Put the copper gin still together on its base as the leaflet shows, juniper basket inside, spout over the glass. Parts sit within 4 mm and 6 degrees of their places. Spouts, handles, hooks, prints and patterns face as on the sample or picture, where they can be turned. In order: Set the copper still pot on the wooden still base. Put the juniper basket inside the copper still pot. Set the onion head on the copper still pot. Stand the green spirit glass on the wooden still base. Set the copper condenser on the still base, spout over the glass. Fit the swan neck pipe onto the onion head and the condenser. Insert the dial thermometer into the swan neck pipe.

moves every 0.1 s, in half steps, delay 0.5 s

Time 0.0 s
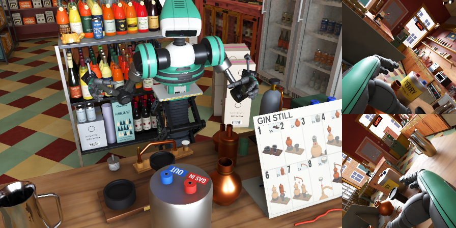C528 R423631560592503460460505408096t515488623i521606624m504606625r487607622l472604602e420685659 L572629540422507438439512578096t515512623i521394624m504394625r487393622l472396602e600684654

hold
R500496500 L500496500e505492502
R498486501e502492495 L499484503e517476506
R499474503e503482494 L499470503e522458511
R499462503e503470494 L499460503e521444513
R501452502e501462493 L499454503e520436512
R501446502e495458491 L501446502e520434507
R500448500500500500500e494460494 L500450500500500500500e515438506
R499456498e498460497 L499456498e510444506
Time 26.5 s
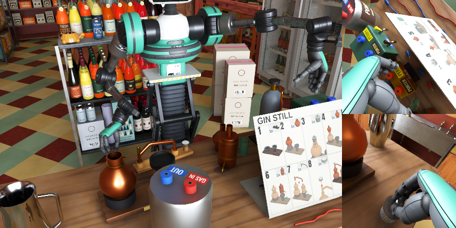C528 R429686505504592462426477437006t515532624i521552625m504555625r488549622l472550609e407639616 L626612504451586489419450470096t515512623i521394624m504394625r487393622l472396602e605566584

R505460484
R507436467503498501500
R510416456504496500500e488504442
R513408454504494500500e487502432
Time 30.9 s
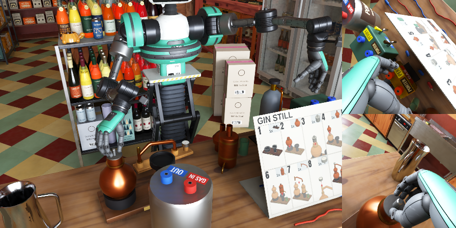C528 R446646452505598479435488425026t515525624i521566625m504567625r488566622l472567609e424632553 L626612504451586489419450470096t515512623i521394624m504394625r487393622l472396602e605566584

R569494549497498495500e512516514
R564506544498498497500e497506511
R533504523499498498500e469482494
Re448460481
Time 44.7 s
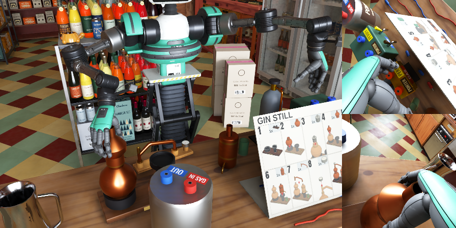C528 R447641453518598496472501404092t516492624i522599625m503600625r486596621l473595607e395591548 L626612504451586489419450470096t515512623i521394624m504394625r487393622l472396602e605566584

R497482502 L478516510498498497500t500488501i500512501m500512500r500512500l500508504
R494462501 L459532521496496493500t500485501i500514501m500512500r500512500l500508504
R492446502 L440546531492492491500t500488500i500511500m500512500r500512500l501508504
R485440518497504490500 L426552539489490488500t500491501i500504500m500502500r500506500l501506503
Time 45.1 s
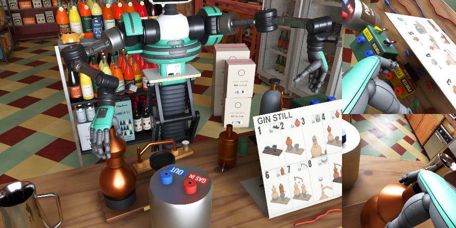C528 R447641453518598496472501404096t516488623i521604624m503605625r487606621l472603603e395591548 L626612504451586489419450470096t515512623i521394624m504394625r487393622l472396602e605566584

R477446536493510479500 L419554543489490488500t500498500m500501500r500501500l500501500
R472452548491514471500 L418554546489490485500t500496500i500501500m500501500r500502500l500502501
R474460556490514469500 L416554547488490484500t501482498i500510500m500506500l500502501
R480464562490514469500 L421558547488490484500t500501500i500502500m500503500l500503501e508510514
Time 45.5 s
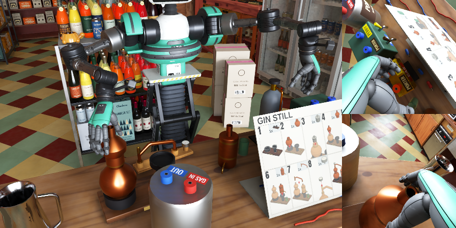C528 R446636453518598496472501404096t515488623i521605624m503605625r487606621l472603603e394590548 L619617507455588486417453470075t515498624i521409626m504407625r488406622l472404607e610566589

R486468565490514469500 L428562547488488484500m500502500e503506505
R494476567489512472500 L434568546488488484500t499510500e499514494
R504484569488512475500 L440574545490488483500l499497499
R506490556491510480500e482472563 L450582542491488484500
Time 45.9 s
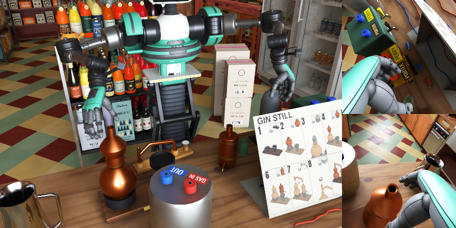C528 R442624461533594488465501406096t515488623i521605624m503605625r487606621l472603603e386586557 L603629515466591475415459467065t515491625i521412626m504410625r488411622l473408608e617570600

R505500538494506485500 L461590540491488484500
R504500519 L468596534492490486500
L479598528492492486500
L489598522493492488500e477542467
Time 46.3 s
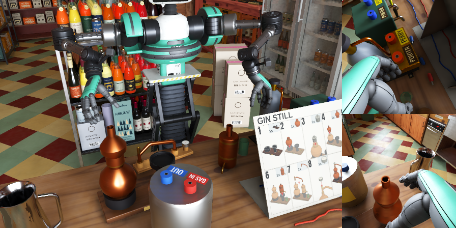C528 R441617476551582474455500411096t515488623i521605624m503605625r487606621l472603603e375574579 L587645526483592464413469462064t515493624i521414626m504413625r488413622l473414610e617573600

L496594518494492490500
L499572510493494492500
L500548504496496493500
L501524502497496495500
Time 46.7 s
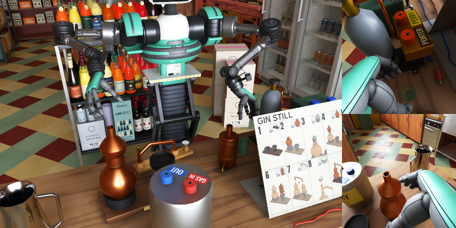C528 R441617481556578470452501412096t515488623i521605624m503605625r487606621l472603603e374572584 L580663532495591459413476457065t515493624i521414626m504413625r488413622l473413610e615580595

L500508500499498498500
hold
hold
L503508496500502500500
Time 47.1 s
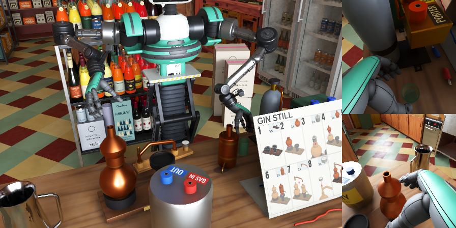C528 R441617481556578471452501412096t515488623i521605624m503605625r487606621l472603603e374572584 L580681535504589454414480454065t515493624i521414626m504413625r488413622l473413610e610589589

L502520492500506500500t500497500i500502500m500503500r500503500l500499500
L501536486501510502500t500494500i500504500m500505500r500505500l500502499
L499544482499510503500i500504500m500505500r500505500
L500538484498508501500t500495500i500505500m500505500r500505500l499502499
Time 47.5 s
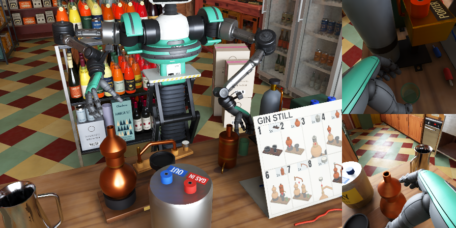C528 R441617481556578471452501412096t515488623i521605624m503605625r487606621l472603603e374572584 L580683535506589454414481453065t515493624i521414626m504413625r488413622l473413610e609591588

L501528490500506500500t500496500i500505500m500505500r500505500l499504500
L502514495500504500500t500496500i500505500m500505500r500505500l500506500
Lt500496500i500505500m500505500r500505500l500506500
Lt500496500i500505500m500505500r500505500l500505500
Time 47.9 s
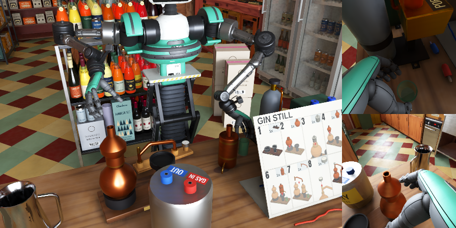C528 R441617481556578471452501412096t515488623i521605624m503605625r487606621l472603603e374572584 L580688533503589454412481457058t515489624i521416626m504417625r488416622l473414610e608593587

Lt500496500i500505500m500505500r500505500l500506500
Lt500501500i500506500m500500499r500505500l500506500
Lt500498500i500502500m500501500r500505500l500505500
Lt500491499i500503499m500502499l500503500
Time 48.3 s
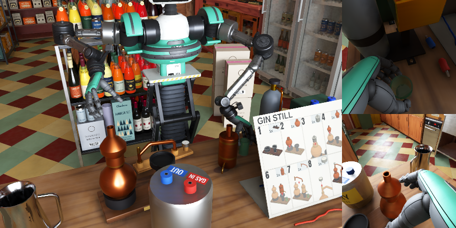C528 R441617481556578471452501412096t515488623i521605624m503605625r487606621l472603603e374572584 L580694531501589454410480460047t515485624i521422626m504423625r488422622l473420609e606596585

Lt501484497i500505498m500504499
Lt501484497i500507498
L500498500i500509499m500506499r500501500l500502500
L500490500t501487498
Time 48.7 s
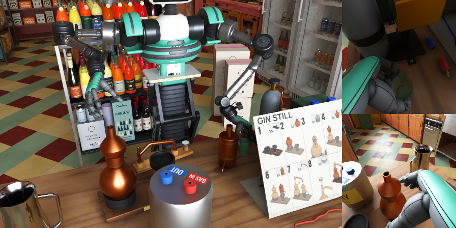C528 R441617481556578471452501412096t515488623i521605624m503605625r487606621l472603603e374572584 L580694531501589454410480460044t515485624i521427626m504425625r488429622l472427609e606596586

L500482500l500501500
L500478500
L500480500
L500488500
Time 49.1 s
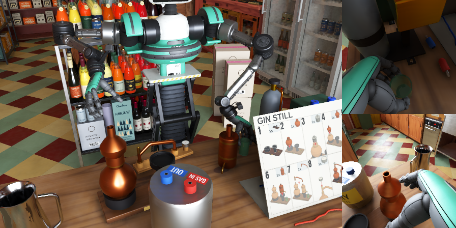C528 R441617481556578471452501412096t515488623i521605624m503605625r487606621l472603603e374572584 L580693531501589454410480460040t515481624i521426625m504425625r488431622l472429609e606596586

hold
L500498500
hold
hold
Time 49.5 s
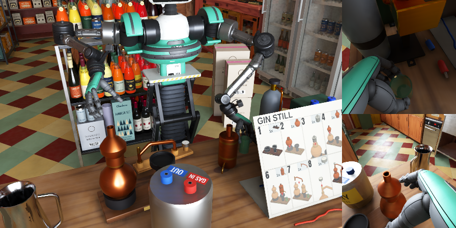C528 R441617481556578471452501412096t515488623i521605624m503605625r487606621l472603603e374572584 L580689531501589454410480460040t515481624i522426626m504426625r488432622l472430609e607594586

hold
L493494504500504500500
L482490508500506500500
L456488515500512500500
L427488520502520499500
L411488520502526499500
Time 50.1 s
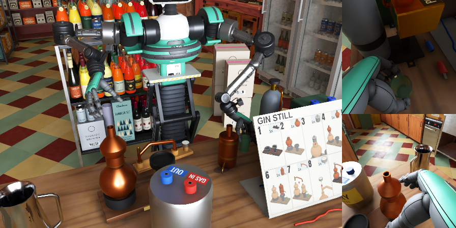C528 R441617481556578471452501412096t515488623i521605624m503605625r487606621l472603603e374572584 L580689531501589453410480460040t515481624i522426626m504426625r488432622l472430609e607594586

L405488514502528499500e463502463
L406488504500530500500e460498461
L408488496500532500500
L415486488502532499500
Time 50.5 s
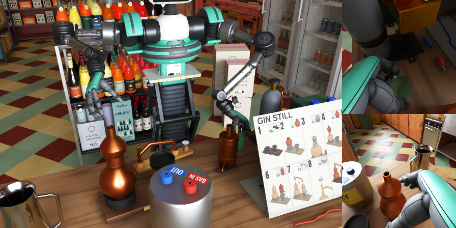C528 R442617481556578471452501412096t515488623i521605624m503605625r487606621l472603603e374572584 L573687533498589454408480467040t515481624i522426626m504426625r488432622l472430609e607593586

L421484478502534499500
L427486468502534499500
L431486458500534500500
L436488451500534500500
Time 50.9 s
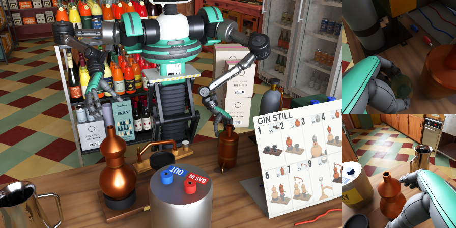C528 R441617481556578471452501412096t515488623i521605624m503605625r487606621l472603603e374572584 L550684535487589456402481490040t515481624i522426626m504426625r488432622l472430609e597594576

L444488444502534499500
L449490437501534497500
L452492431499534498500
L455494427500534500500
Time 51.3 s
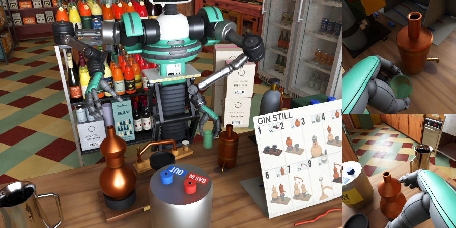C528 R441617481556578471452501412096t515488623i521605624m503605625r487606621l472603603e374572584 L533681528478590462403482515040t515481624i522426626m504426625r488432622l472430609e588593570

L459496422500534500500
L461498419500534500500
L465502417499534498500
L470506418499534498500
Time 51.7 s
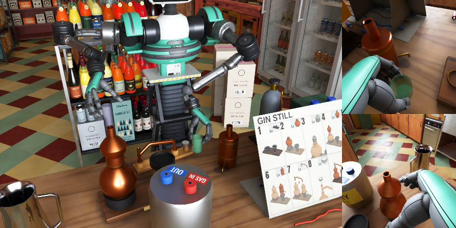C528 R441617481556578471452501412096t515488623i521605624m503605625r487606621l472603603e374572584 L523680517471590468408483536040t515481624i522426626m504426625r488432622l472430609e583591566

L472508422499534498500i499510498
L478512432500532500500
L483512445500530500500
L490508466499524498500
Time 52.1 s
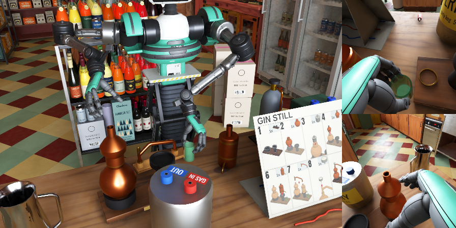C528 R441617481556578471452501412096t515488623i521605624m503605625r487606621l472603603e374572584 L514679500464590477420483558040t515481624i522426626m504426625r488432622l472430609e575590563

L497506486499516498500
hold
hold
L501498502498500501500e509506504
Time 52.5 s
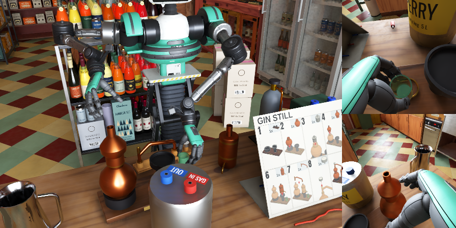C528 R441617481556578471452501412096t515488623i521605624m503605625r487606621l472603603e374572584 L508682485460591487437484576040t515481624i521426626m504426625r488432622l472430609e567592561

hold
hold
L502506499501498502500
L503510498502498503500
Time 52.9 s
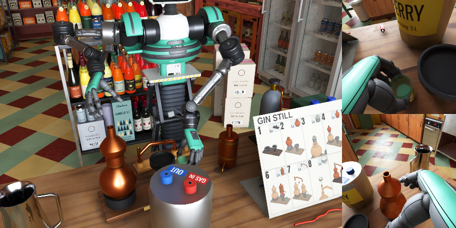C528 R441617481556578471452501412096t515488623i521605624m503605625r487606621l472603603e374572584 L507683482460591490445484582040t515481624i521426626m504426625r488432622l472430609e564594561

L501516497502498503500
L501520497502498503500t501490499i499507499m501504499
L500520500t500497500i500502500m500502500
L500514500t500501500i500499500m500499500r500499500
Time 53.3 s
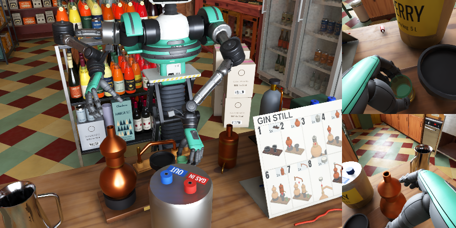C528 R441617481556578471452501412096t515488623i521605624m503605625r487606621l472603603e374572584 L507683482459591490445485582040t515481624i521426626m504426625r488432622l472430609e565595561

Li500499500r500498500l500498500e500512504
Lt500501500i500498500m500498500r500497500l500497500
Lt500502500i500497500m500497500r500497500l500496500
Lt500505500i500493500m500494500r500493500l500493500
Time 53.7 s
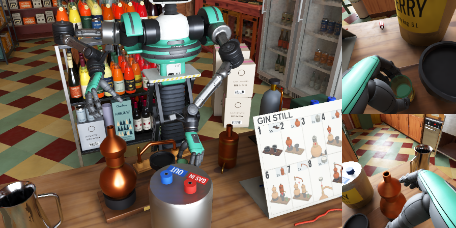C528 R441617481556578471452501412096t515488623i521605624m503605625r487606621l472603603e374572584 L507687481457590490444482581041t515482624i521426626m504426625r488432622l472430609e564597562

L500500500t500507500i500492500m500492500r500487500l500488500
Lt500505500
Lr500493500l501495500
R503500501 L501498502l500497500
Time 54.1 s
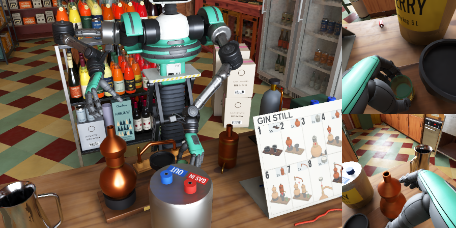C528 R441617481556578471452501412096t515488623i521605624m503605625r487606621l472603603e374572584 L507688482457590490444482581045t515484624i521424626m504424626r488430622l472428609e564600562

R517502502500502500500 L504490503
R534504504502506503500 L510478501
R562506509505510509500 L524458505498498501500
R586506514507512512500 L536440512499496503500
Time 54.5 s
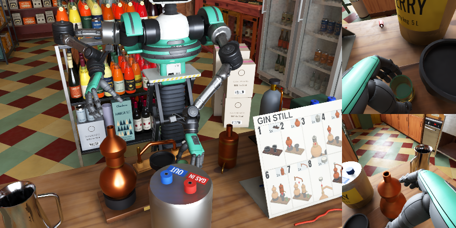C528 R441617481556578471452501412096t515488623i521605624m503605625r487606621l472603603e374572584 L507688481457590490444482581059t515490624i521416626m504416626r488417622l472416609e564600562

R601504524508514514500 L556432519500492504500
R604500531510514513500 L574430525500490504500
R605498540510514513500 L584430531499490507500
R601498545510512513500e581540395 L587432532499488507500
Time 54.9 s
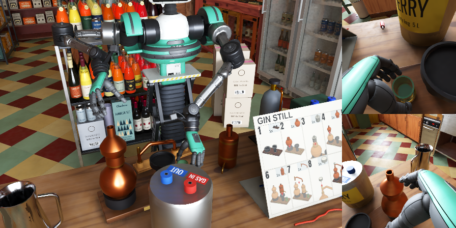C528 R448618482552580470449501414096t515488623i521605624m503605625r487606621l472603603e375575578 L509683482457590490444483581060t515491624i521416626m504416626r488416622l472414609e568596562

R599500546509512511500e594534402 L588436531499486507500
R597502547509512511500e609532409 L589440533499488507500
R597506547508512509500e615528422 L591442532499486507500
R598512548508510509500e619512434 L595448534500486509500
